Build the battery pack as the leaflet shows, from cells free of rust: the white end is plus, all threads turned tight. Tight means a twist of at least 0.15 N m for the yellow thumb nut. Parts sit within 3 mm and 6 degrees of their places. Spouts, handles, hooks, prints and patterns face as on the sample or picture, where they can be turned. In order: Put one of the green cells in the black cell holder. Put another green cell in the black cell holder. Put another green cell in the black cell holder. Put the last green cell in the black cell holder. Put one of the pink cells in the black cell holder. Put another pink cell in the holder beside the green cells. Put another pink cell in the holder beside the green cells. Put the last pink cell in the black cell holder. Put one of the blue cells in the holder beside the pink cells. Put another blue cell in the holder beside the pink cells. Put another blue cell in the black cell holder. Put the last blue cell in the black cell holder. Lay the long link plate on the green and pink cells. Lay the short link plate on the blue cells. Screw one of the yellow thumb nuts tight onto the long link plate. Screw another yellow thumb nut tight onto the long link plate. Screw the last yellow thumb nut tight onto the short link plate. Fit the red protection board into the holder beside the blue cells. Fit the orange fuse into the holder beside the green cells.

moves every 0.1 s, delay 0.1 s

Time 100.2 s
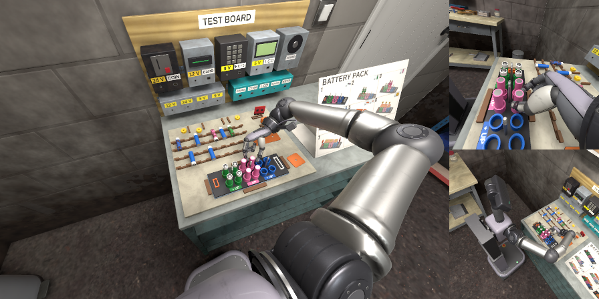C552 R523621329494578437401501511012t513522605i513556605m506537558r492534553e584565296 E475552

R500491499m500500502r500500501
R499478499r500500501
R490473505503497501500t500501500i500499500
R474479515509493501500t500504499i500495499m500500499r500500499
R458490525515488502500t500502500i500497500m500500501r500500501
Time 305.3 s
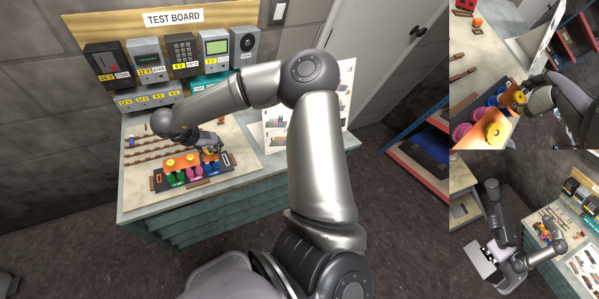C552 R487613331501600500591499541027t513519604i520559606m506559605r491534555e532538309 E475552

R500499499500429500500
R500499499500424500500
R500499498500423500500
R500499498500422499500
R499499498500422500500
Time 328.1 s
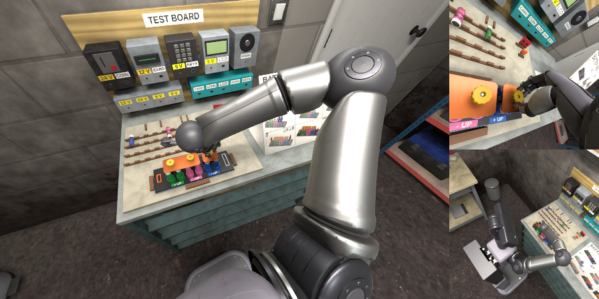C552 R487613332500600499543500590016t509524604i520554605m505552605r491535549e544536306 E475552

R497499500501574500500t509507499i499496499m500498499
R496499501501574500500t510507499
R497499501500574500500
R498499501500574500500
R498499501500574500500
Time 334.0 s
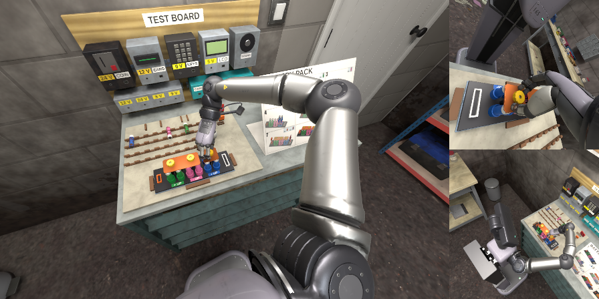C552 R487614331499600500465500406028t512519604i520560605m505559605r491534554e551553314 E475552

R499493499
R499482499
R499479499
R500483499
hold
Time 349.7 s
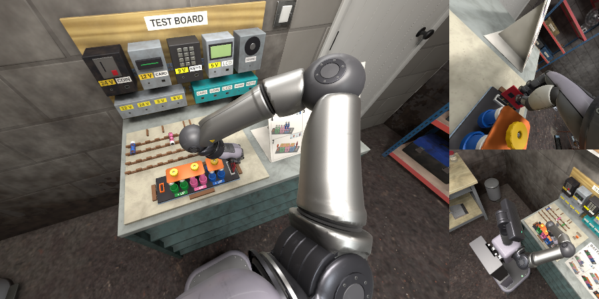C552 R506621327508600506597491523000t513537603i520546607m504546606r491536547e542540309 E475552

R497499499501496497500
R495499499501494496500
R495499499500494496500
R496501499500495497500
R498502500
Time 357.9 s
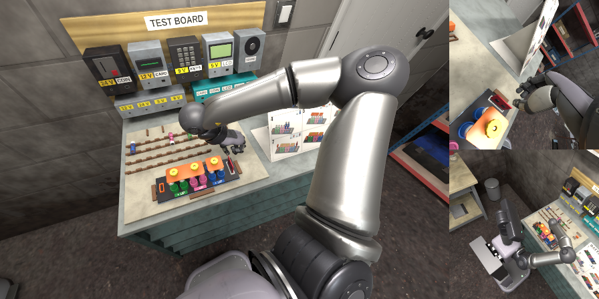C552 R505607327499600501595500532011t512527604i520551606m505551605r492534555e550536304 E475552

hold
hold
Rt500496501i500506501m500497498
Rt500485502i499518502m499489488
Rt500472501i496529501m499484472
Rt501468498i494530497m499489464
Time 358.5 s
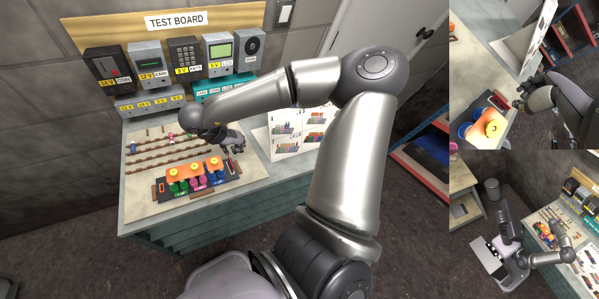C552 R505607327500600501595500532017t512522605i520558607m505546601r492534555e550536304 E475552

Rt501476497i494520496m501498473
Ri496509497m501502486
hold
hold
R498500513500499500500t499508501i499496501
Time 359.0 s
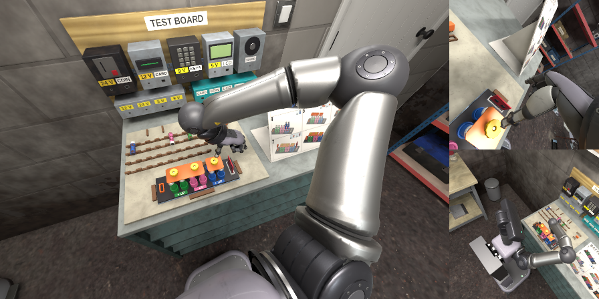C552 R505607327500600501595500532061t513490603i513589604m505537563r492534555e550536304 E475552

R497501529500498500500t499516501i499488501
R495505549500497500500t500515501i500489501
R494509563500497500500t500512500i500488500
R493513571500497500500t500511500i500488500
R493516575500496500500t500506500i500489500
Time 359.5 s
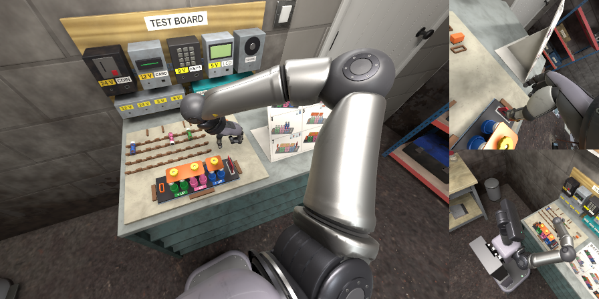C552 R504608339500600500594500534038t513506605i512575605m505537563r492534555e547538307 E475552

R494517576500496500500t500504500i500495500
R493518577501496500500t500502500i500497500
R493519577501496500500t500502500
R493519574501496500500t501505499i501492499m500500499
R494518564501496500500t500501500i500499500m500499500
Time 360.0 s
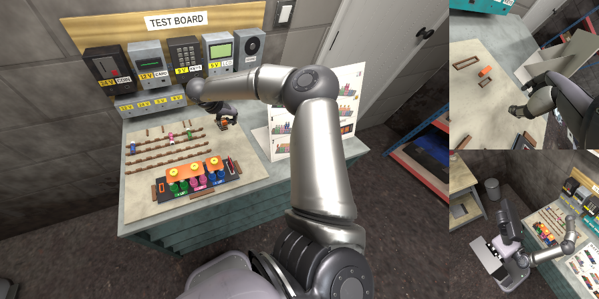C552 R501616371500600499592501538024t513514605i512564605m505537562r492534555e532551315 E475552

R495516550501496500500m500500501
R496511531m500500501
R498506516
hold
R499500501501499500500
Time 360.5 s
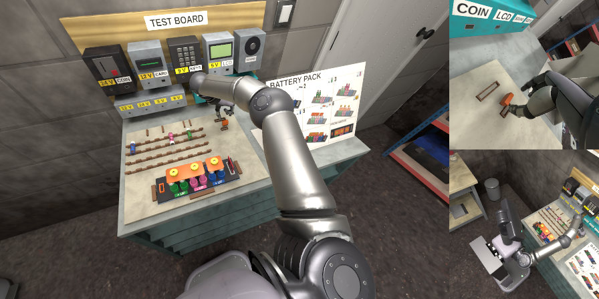C552 R500621387500600499591501542023t513514605i513564605m505536563r492534555e523560317 E475552

hold
R499499499
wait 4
R500498498
hold
hold
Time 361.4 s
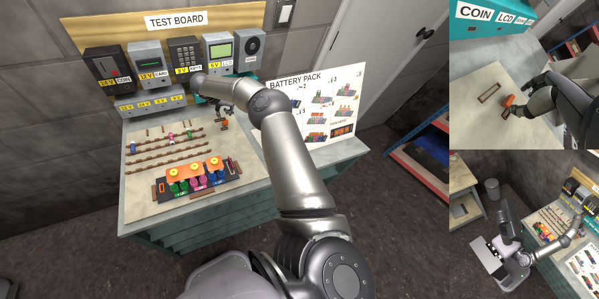C552 R500621387500600499591500542023t513514605i513564605m505536563r492534555e523560318 E475552

hold
R500511498
R500521498501500500500
R501525498
R500520498
R500512498
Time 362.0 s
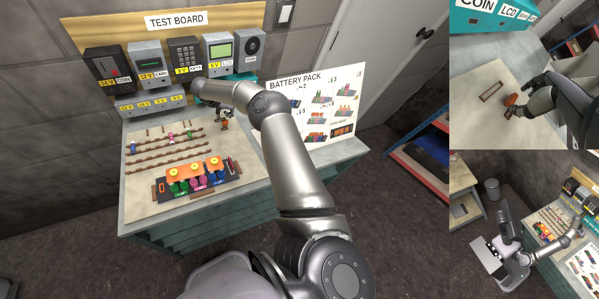C552 R500626387500600500591500542023t513514605i513564605m505536563r492534555e523562318 E475552

hold
hold
Rt500505500i500496500
Rt500506500i500495500
Rt500506500i500495500
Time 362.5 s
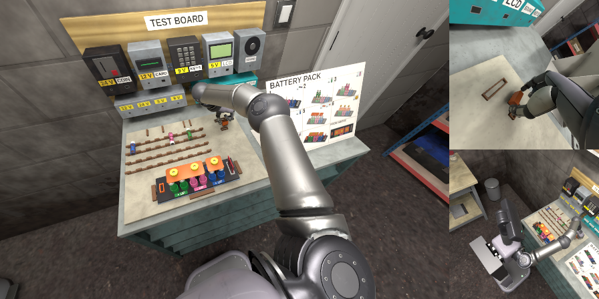C552 R501629387500600500591500542020t513517605i513562605m505536563r492534555e523563318 E475552

Rt500505500i500495500
Rt500502500i500495500
Rt500503499i500496499m500500499
Rt500508498i501493498m500500498r500500498
Rt500510498i501492498m500500497
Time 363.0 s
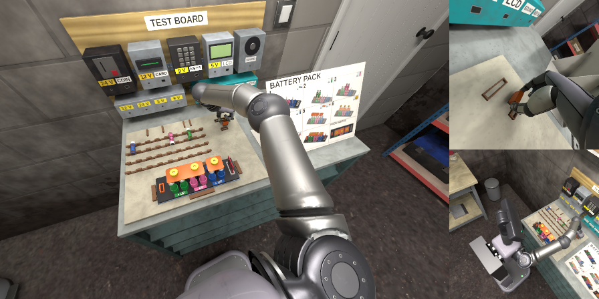C552 R501629387500600500591500542015t513520605i512558606m505536563r492534555e523563318 E475552

Rt501510498i501492498m500500497r500500498
Rm500500497r500500498
Ri501491498m500500497r500500498
R499493499r500500498
R499486499m500500497r500500498
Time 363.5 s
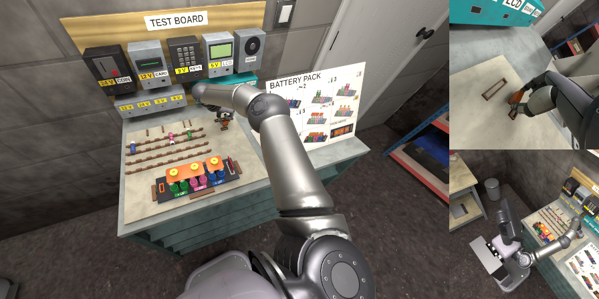C552 R501629387500600500591500542014t513521605i513558605m505537558r492534551e523563318 E475552

R499472499
R500462498m500500498r500501498
R500467498m500500498r500501498
R500478498
hold
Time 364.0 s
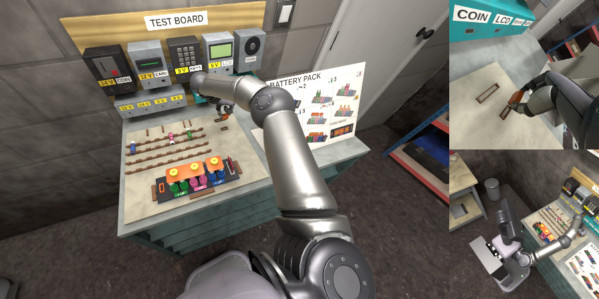C552 R501619387500600500591500542014t513521605i512558605m505537554r492535548e524559318 E475552

Rm500501499r500501499
hold
hold
R494493490500508499500
R487488481500516499500
R478482468500522500500
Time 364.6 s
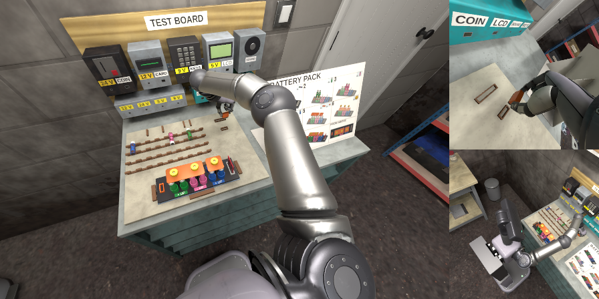C552 R500618387500600500591500541014t513521605i512558605m505538553r492536547e524558317 E475552

R471478459501525500500
R468477452501526500500
R466477449500526499500
R465478448500526499500e477485488
R464480447500526499500e474482484
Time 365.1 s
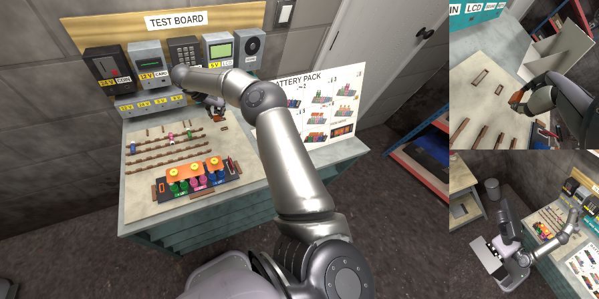C552 R489610371500600501600500507014t513521605i512558605m505538553r492536547e516553314 E475552

R464482446500526500500e471479482
R464483446500526500500e474482482
R464484446500527500500e477487484
R464486446500527500500
R464489446500526500500
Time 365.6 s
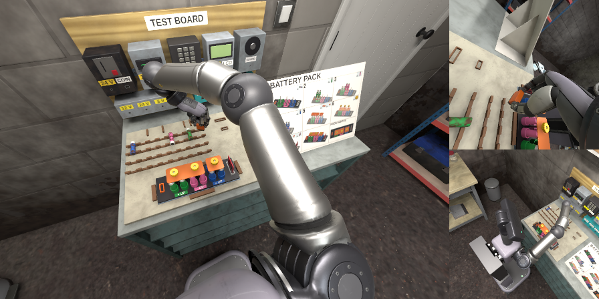C552 R477604353501600501597500477014t513521605i512558605m505538553r492536547e508547309 E475552

R464491445500526500500
R464495445499526499500
R464498445499526499500
R464503445499526500500
R464509446500526500500
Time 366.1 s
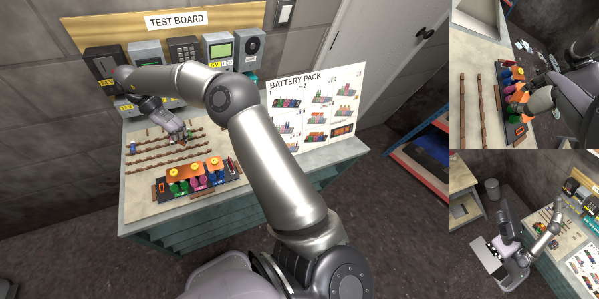C552 R463601332501600501583499445014t513521605i512558605m505538553r492536547e502545305 E475552

R466517448500527500500e491507499
R468526452500527500500e495517507
R473538460500527500500e501528515
R479546468500527500500e505535520
R486545479500527500500e510536521
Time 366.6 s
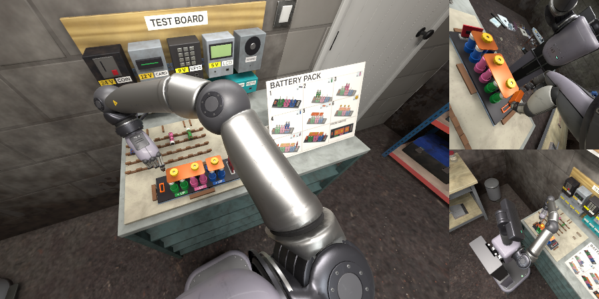C552 R450608314502600501560499420014t513521605i512558605m505538553r492536547e499549305 E475552

R492539487500525500500e513531519
R497525493500519500500e511521514
hold
R500505498
hold
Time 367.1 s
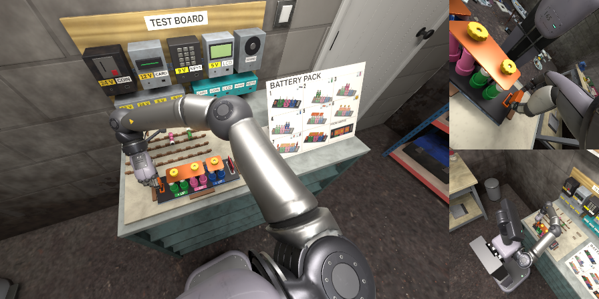C552 R446622308502600500534499406014t513521605i512558605m505538553r492536547e502560311 E475552

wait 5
R500500500
hold
hold
hold
R501502498
R501503497500499501500e503505503
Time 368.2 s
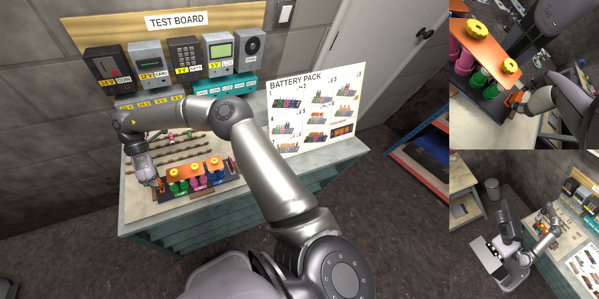C552 R446623308502600500533499405014t513521605i512558605m505538553r492536547e503560311 E475552

R501505497e503508504
R500505497e503510504
R500505498
R500505499
hold
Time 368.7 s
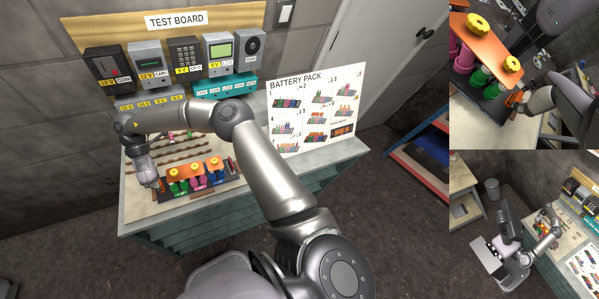C552 R446624308501600500533500406014t513521604i512558605m505538553r492536547e504562312 E475552

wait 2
Rt500513497i502488497
Rt502525491i504476491m500500501r500499501
Rt504537482i507465482
Rt505539480i507463480
Ri508462479r500501499
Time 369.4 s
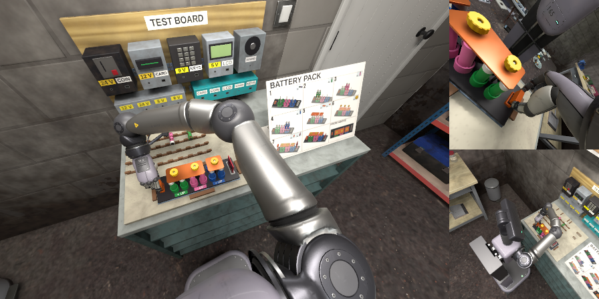C552 R446625308501600500533500406012t512523604i512557605m505538554r492535548e504563313 E475552

Rm500500499
R500503499
R500505499
R500507498
R500509498
R500510499
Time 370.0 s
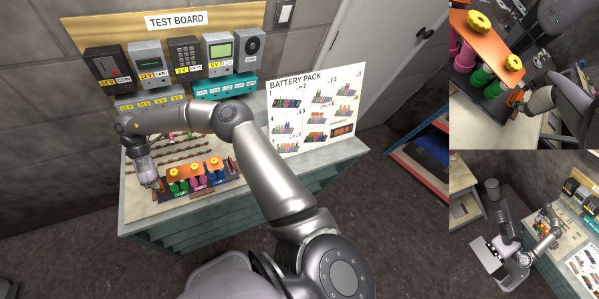C552 R446625308501600500533500406012t512523604i512557605m505538553r492536547e504563313 E475552

R500511499
R501511499
hold
hold
R501509499
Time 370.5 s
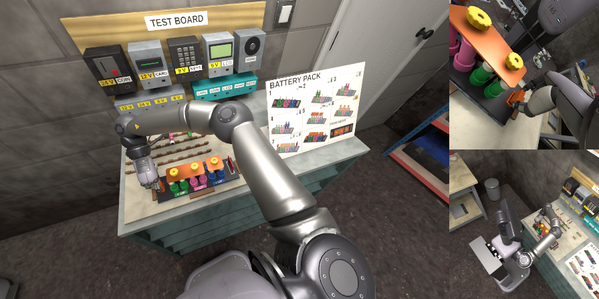C552 R446626308501600500533500406012t512523604i512557605m505538553r492536547e503564313 E475552

hold
hold
R501510499
R501511499
R501513499
hold
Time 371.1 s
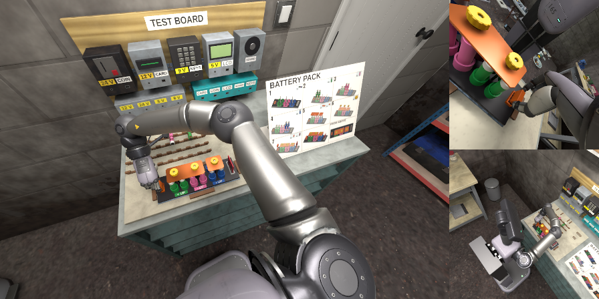C552 R446626308501600500533500406012t512523604i512557605m505538553r492536547e503564313 E475552

R501513500
hold
hold
R501508500
R501504500
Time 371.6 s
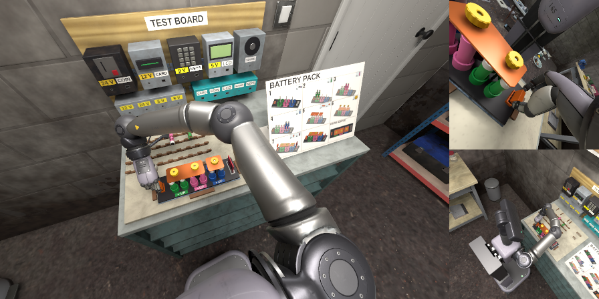C552 R446627308501600500533500406012t512523604i512557605m505538553r492536547e503564313 E475552

R501501499
R500498499
R500498499
R500498499
hold
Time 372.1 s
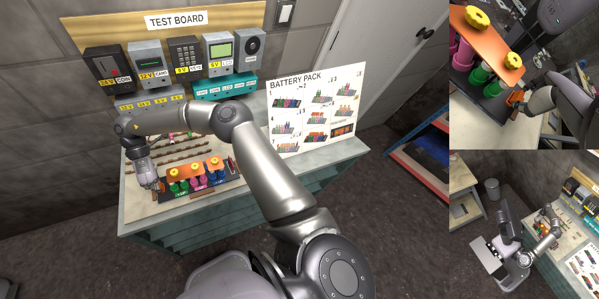C552 R446626307501600500533500406012t512523604i512557605m505538553r492536547e503563313 E475552

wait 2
R500500499t504533485i506466484
Rt503525491i504475491
Rt501509498i501491498
Rt500499500i500501500
Rt500498500i500502500
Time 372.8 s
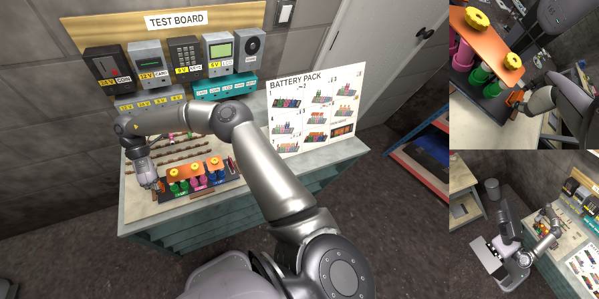C552 R446626307501600500533500406013t512522604i512558605m505538553r492536547e503563313 E475552

Rt500498500i500503500
Rt500497500i500503500
Rt500494500i500504500m500499504r500499504
Rt500496500m500499506
Rt501498500i501500500m500499506r500499504
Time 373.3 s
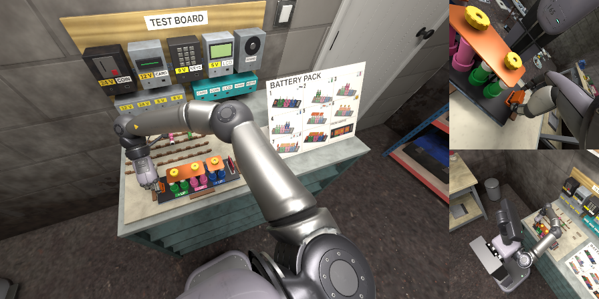C552 R446626307501600500533499406020t512518604i512563605m505537554r492536548e503563313 E475552

Rm500500505r500499504
R500498499i500499500m500500504r500499504
R500492499500500501500r500499503
R500485499t500504500i500496500
R501486499500501501500t500512500i500488500
